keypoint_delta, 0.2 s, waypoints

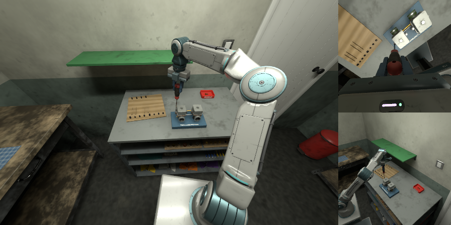R 50 381 556, -1 100 -1, 84 0 -54, 31. Camera 673, 0 72 69, 100 0 0

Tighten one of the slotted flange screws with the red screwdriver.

R502501497520500512476500492
